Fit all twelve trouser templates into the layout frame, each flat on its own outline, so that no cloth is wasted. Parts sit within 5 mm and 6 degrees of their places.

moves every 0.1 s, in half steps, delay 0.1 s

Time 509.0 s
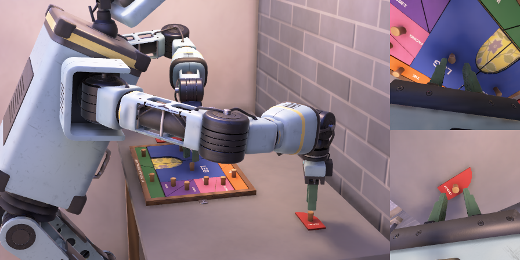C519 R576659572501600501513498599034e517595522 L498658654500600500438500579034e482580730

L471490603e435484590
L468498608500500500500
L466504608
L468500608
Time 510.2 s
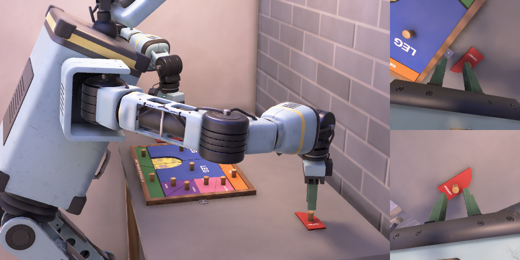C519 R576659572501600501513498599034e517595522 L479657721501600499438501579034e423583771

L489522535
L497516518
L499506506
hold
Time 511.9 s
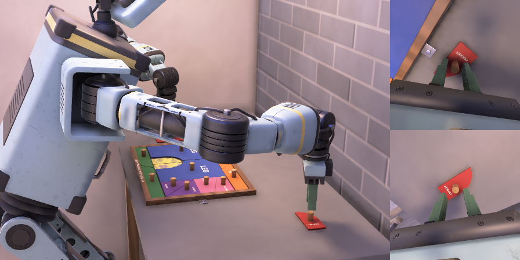C519 R576659572501600501513498599034e517595522 L478669725501600500438501579015e422587772

hold
hold
hold
L501484498
L503458497
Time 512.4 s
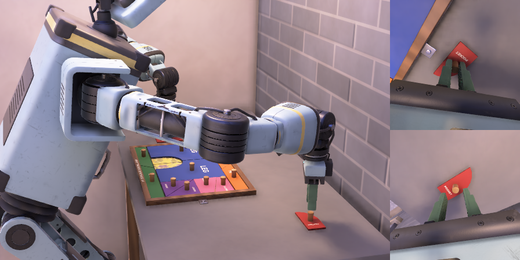C519 R576659572501600501513498599034e517595522 L478666725501600500438501578014e422586772

L509440480
L516438448
L522454418e580466482
L523476397e608468468
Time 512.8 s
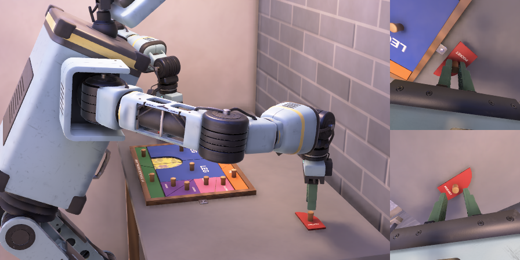C519 R576659572501600501513499599034e517595522 L481656715501600500438501579014e430581770

L518492383e619480456
L509498380e620486445
L498500384
L488502388
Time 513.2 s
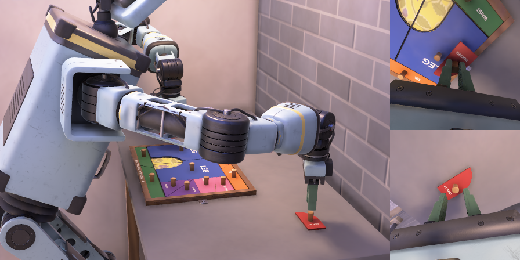C519 R576659572501600501513499599034e517595522 L482655687501600500438500579014e455577758

L482508401498498499500
L479518417e574512436
L483528443e553514453
Re502496501 L491538470
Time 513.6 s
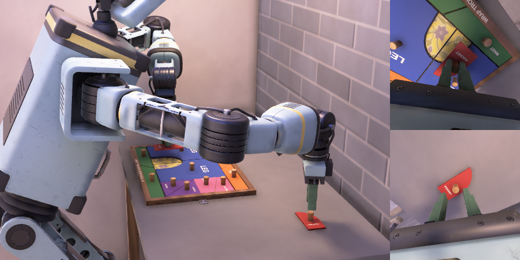C519 R576659572501600502513498599034e517595522 L479658672501600500438501578014e471579745

L496536489
L501516498500500500500
L499506502
hold
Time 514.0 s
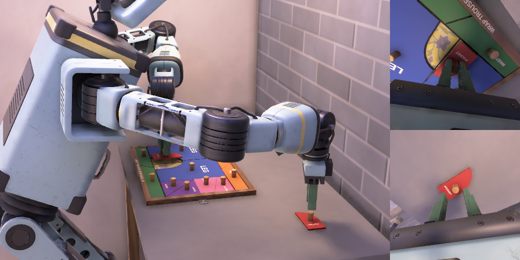C519 R576659572501600501513498599034e517595522 L478663671501600500437500578014e473582744

hold
R499520502499500502500 L498506499
R501538503 L499512497
R502546501497500501500 L499514497
R502538501 L500512500
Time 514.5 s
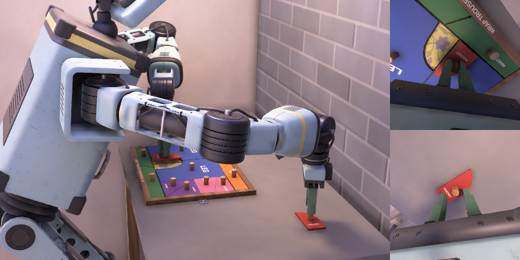C519 R576666573500600500513500599034e518597523 L478665671501600500437500578014e473584743

R500522500 L500510504
hold
R500500500 L500502504
hold
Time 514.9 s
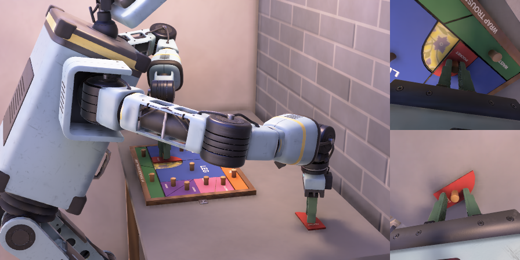C519 R576668573500600500513500599034e519598524 L478666671501600500437501578014e473585744

L500502500
hold
hold
hold
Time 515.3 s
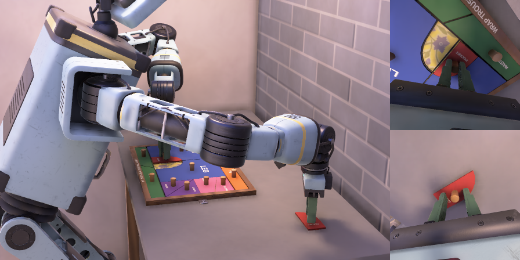C519 R576668573500600500513500599034e519598524 L478667671501600500437501578014e473585744

R500500500500500500466 L500500500500502500520
hold
L500500500500500500500
hold
hold
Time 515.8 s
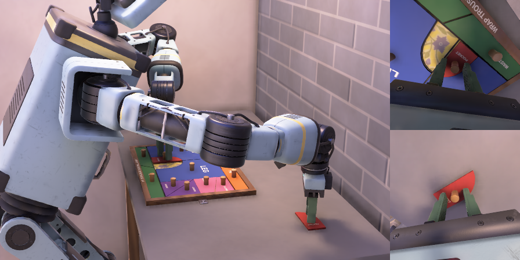C519 R576668573500600500513500599034e519598524 L478667671501600500438501578034e473585744

hold
hold
hold
hold
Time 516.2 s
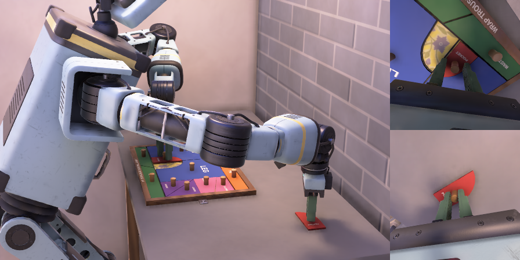C519 R576668573500600500513500599014e519598524 L478667671501600500438501578034e473585744

hold
R499486502 L499486502
R497458503 L499458506
R485438515 L501444527
R461436535502504501500 L502452562
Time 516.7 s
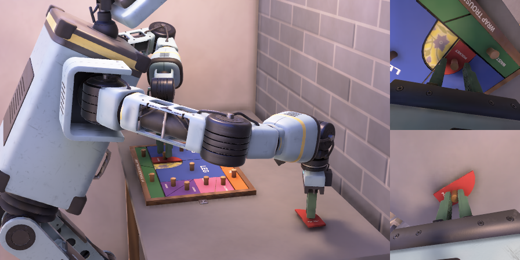C519 R576663573501600500513500599014e518596523 L478661672501600500438501578034e470580747

R437454555499516502500e498478495 L501468592e407474573
R423474571499530502500e503486503 L501484609e390486577
R416492579500540500500e508496512 L502494616e383500569
R410500581500546500500e512502518 L501498618e380508559
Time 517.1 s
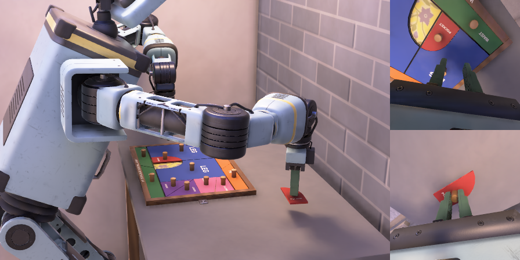C519 R562654586500600500528500596014e518593523 L479655692501600500438501578034e447578763

R411502579501548503500e517504527 L501498614
R413500580501550503500e522504536 L501498609
R413500580499552502500 L501498598502500501500
R413500580500552500500 L502498586
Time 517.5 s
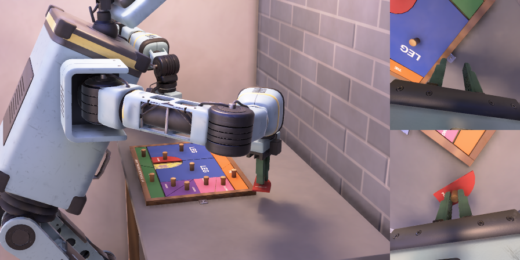C519 R541655605500600500564500577014e523594530 L479655719501600500438501578034e425581771

R414500578500550500500 L502498571
R414500578502550501500 L501498557
R411498579501552503500e526506581 L500500539
R413498580499552502500e525504589 L501500518
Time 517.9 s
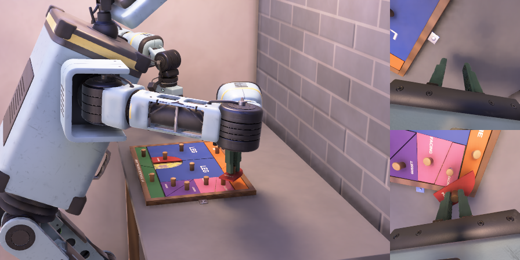C519 R522654622499600501587500549014e529596545 L479654731501600500438500578034e416583772

R413500580500552500500e520506600
R411502579500550500500
R412500577502550501500
R414500578501550503500
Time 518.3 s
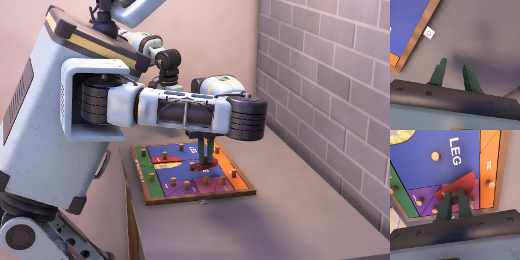C519 R506655637500600500598500518014e532598567 L480654732501600500438500578034e416583772

R416500579499544502500
R419500576500530500500
R426508566500518500500
R438518554
